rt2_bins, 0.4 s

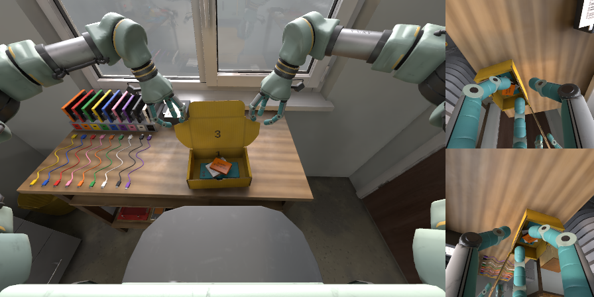R 543 -129 192, -1 24 -97, -99 16 5, 34, tips 0 -25 147, 22 12 146, -21 13 147. L 531 162 194, 1 -24 -97, 97 24 -5, 34, tips 0 25 146, 22 -13 147, -21 -12 147. Base. Head 0 49. Camera 104 0 536, 65 0 -76, 0 -100 0

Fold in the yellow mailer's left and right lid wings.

0 122 137 103 128 128 127 210 128 133 128 126 126 127 131 126 127 123 118 103 129 128 130 209 128 124 128 125 130 128 131 130 127 128 128 128 128 128
